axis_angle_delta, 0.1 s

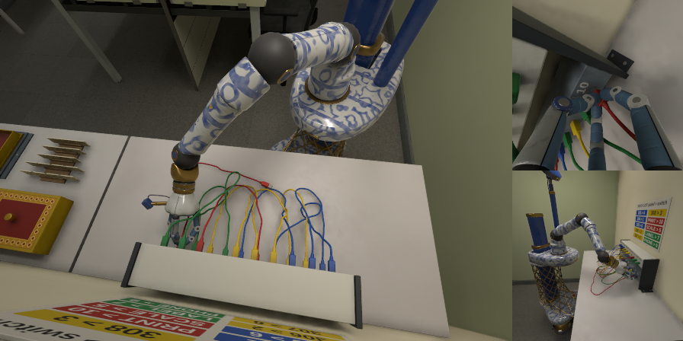R 765 -99 883, 76 33 -56, -51 -25 -83, 4, tips 0 -4 143, 13 5 145, -12 5 145. Base. Camera 706 168 1566, -32 -28 -90, -56 83 -5

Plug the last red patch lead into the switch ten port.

position: 0.6 0.3 -0.1; gripper: 2.6; thumb: 0.0 2.1 -1.5; index: -3.2 -1.7 -2.6; middle: 3.3 -1.7 -2.7
base: 0.0 0.0 0.0
